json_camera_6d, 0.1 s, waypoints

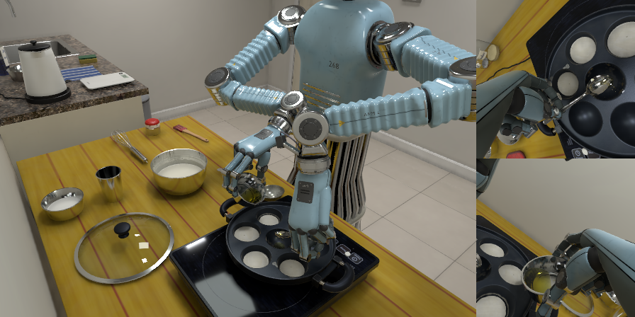R 23 68 854, -11 93 36, -75 16 -64, 83, tips 16 35 127, 27 137 127, 7 132 127, -10 65 58, -22 62 51. L 172 163 735, 57 46 68, 36 -88 29, 0, tips 20 -97 119, 27 -109 127, 7 -111 128, -10 -63 64, -21 -62 56. Camera 1458, 0 -86 -52
{"right": {"position": [0.023, 0.068, 0.854], "rotation": [0.651, 0.336, -0.680, -0.752, 0.161, -0.640], "gripper": 0.083, "thumb": [0.016, 0.035, 0.127], "index": [0.027, 0.137, 0.127], "middle": [0.007, 0.132, 0.127], "ring": [-0.010, 0.065, 0.058], "little": [-0.022, 0.062, 0.051]}, "left": {"position": [0.172, 0.163, 0.735], "rotation": [-0.739, -0.081, 0.669, 0.362, -0.885, 0.293], "gripper": 0.000, "thumb": [0.020, -0.097, 0.119], "index": [0.027, -0.109, 0.127], "middle": [0.007, -0.111, 0.128], "ring": [-0.010, -0.063, 0.064], "little": [-0.021, -0.062, 0.056]}}

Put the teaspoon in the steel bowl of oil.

{"right": {"position": [0.023, 0.068, 0.854], "rotation": [0.651, 0.337, -0.680, -0.752, 0.161, -0.640], "gripper": 0.067, "thumb": [0.017, 0.045, 0.129], "index": [0.026, 0.127, 0.127], "middle": [0.007, 0.124, 0.126], "ring": [-0.010, 0.065, 0.057], "little": [-0.021, 0.062, 0.051]}, "left": {"position": [0.169, 0.160, 0.736], "rotation": [-0.696, 0.052, 0.717, 0.378, -0.821, 0.427], "gripper": 0.000, "thumb": [0.020, -0.100, 0.118], "index": [0.026, -0.106, 0.126], "middle": [0.007, -0.110, 0.127], "ring": [-0.010, -0.063, 0.065], "little": [-0.020, -0.061, 0.057]}}
